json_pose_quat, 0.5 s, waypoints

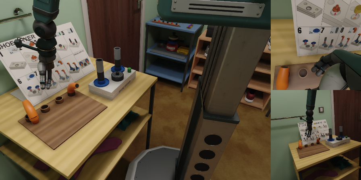R 590 100 134, -8 58 -81, 40 -73 -56, 42, tips 15 18 124, 24 76 126, 6 76 125. Base. Camera 104 637 577, 15 -79 -59, -98 -20 2
{"arm": {"position": [0.590, 0.100, 0.134], "rotation": [0.304, -0.930, -0.206, -0.025], "gripper": 0.042, "thumb": [0.015, 0.018, 0.124], "index": [0.024, 0.076, 0.126], "middle": [0.006, 0.076, 0.125]}, "base": [0.000, 0.000, 0.000]}

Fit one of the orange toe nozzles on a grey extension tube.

{"arm": {"position": [0.624, 0.156, 0.093], "rotation": [0.319, -0.941, -0.112, 0.018], "gripper": 0.043, "middle": [0.006, 0.075, 0.125]}}
